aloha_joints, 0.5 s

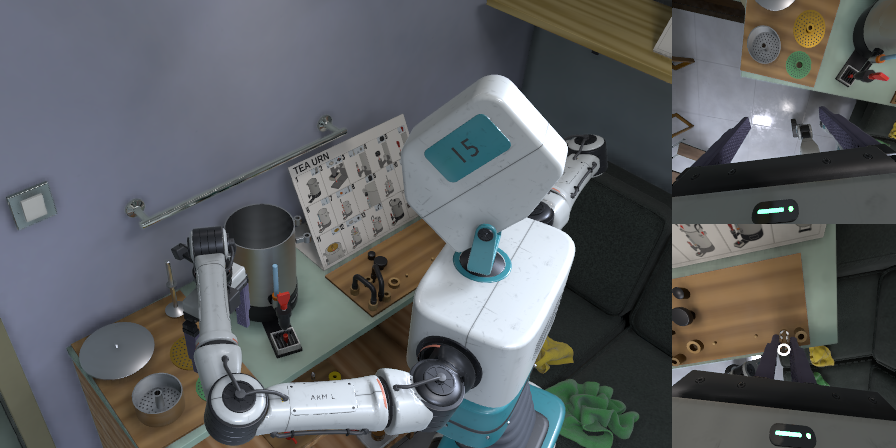R joints 83 100 -102 106 -94 72 -135, 300 -534 76, -1 0 -100, -61 -79 0, 20. L joints 104 46 -87 94 -79 102 -130, 478 240 291, 0 0 -100, 0 -100 0, 128. Torso joints 365. Base. Camera -160 923 1384, 37 -66 -65, -86 -51 1
[1.811, 0.803, -1.524, 1.645, -1.386, 1.775, -2.276, 1.00, 1.454, 1.738, -1.778, 1.855, -1.641, 1.263, -2.363, 0.15, 0.365, 0.000, 0.000, 0.000]

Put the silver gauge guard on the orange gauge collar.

[1.810, 0.803, -1.524, 1.644, -1.386, 1.775, -2.277, 1.00, 1.542, 1.753, -1.509, 1.952, -1.549, 1.608, -2.288, 0.08, 0.365, 0.000, 0.000, 0.000]
